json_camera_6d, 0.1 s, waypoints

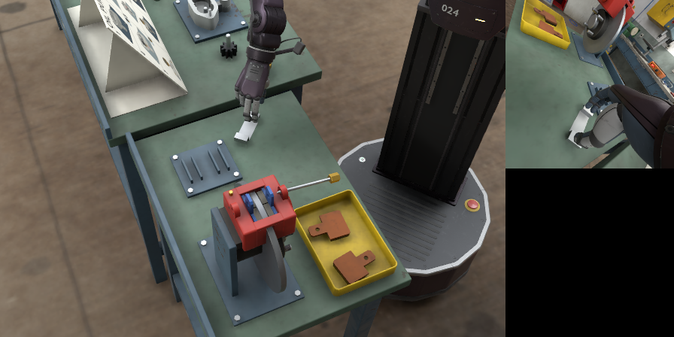R 10 -137 1470, 0 59 81, -36 75 -55, 45, tips 12 11 104, 20 68 105, 6 68 106, -8 34 56, -18 32 50. Base. Camera 1952, 0 -59 -81
{"arm": {"position": [0.010, -0.137, 1.470], "rotation": [0.933, 0.291, -0.213, -0.361, 0.753, -0.550], "gripper": 0.045, "thumb": [0.012, 0.011, 0.104], "index": [0.020, 0.068, 0.105], "middle": [0.006, 0.068, 0.106], "ring": [-0.008, 0.034, 0.056], "little": [-0.018, 0.032, 0.050]}, "base": [0.000, 0.000, 0.000]}

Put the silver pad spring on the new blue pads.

{"arm": {"position": [0.000, -0.150, 1.487], "rotation": [0.931, 0.297, -0.214, -0.366, 0.752, -0.548], "gripper": 0.045, "thumb": [0.013, 0.010, 0.105], "index": [0.020, 0.068, 0.106], "middle": [0.006, 0.068, 0.106], "ring": [-0.009, 0.034, 0.056], "little": [-0.018, 0.032, 0.050]}, "base": [0.000, 0.000, 0.000]}
